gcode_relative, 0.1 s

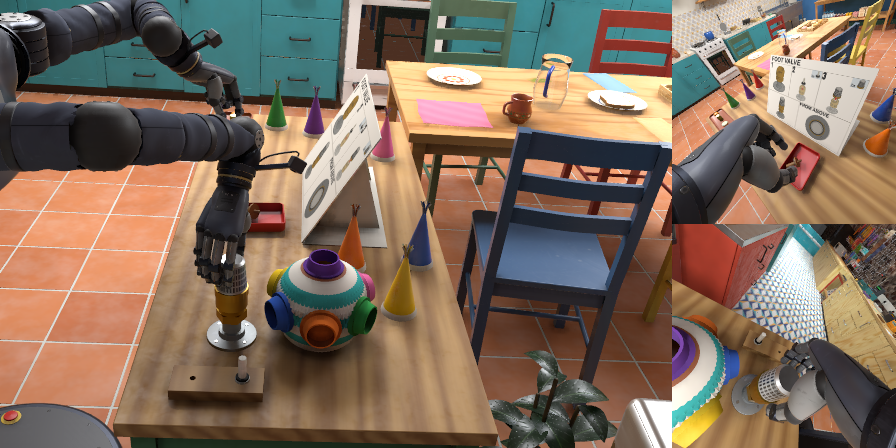R 535 -44 947, 0 0 -100, -10 -99 0, 65, tips 14 6 124, 22 87 125, 4 87 125, -12 87 121, -27 87 109. L 459 311 1073, 33 -14 -93, -38 -92 0, 16, tips 15 -25 124, 15 -69 126, 7 -44 74, -10 -40 66, -21 -38 59. Base. Camera 742 -1023 1615, -3 87 -50, 99 8 7

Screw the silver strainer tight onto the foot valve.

T1 G91 G1 X-0.9 Y-0.4 Z12.0 A0.0 B0.0 C-1.0 S64.9
T2 G91 G1 X0.0 Y0.0 Z0.0 A0.0 B0.0 C0.0 S16.4
